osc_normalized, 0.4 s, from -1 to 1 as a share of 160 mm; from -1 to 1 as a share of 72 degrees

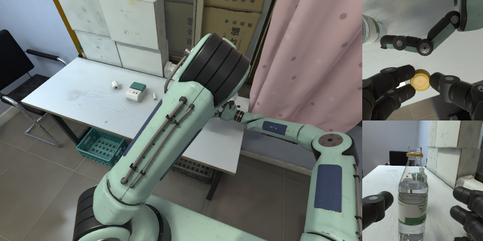R 729 146 139, 21 98 -5, 98 -21 0, 84, tips 0 -54 177, 15 53 178, -15 52 178. L 608 127 192, 0 0 -100, -30 -95 0, 19, tips 0 21 175, 15 -19 177, -15 -22 177. Camera 40 26 852, 58 22 -78, 35 -94 0

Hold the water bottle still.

[-0.078, 0.103, -0.024, 0.000, 0.000, 0.000, -0.11, 0.000, 0.000, 0.000, 0.000, 0.000, 0.000, 0.000, 0.000, 0.000, 0.478, 0.213, 0.231, -0.005, 0.000, 0.623, 0.95, 0.000, 0.000, 0.000, 0.000, 0.000, 0.000, 0.000, 0.000, 0.000]
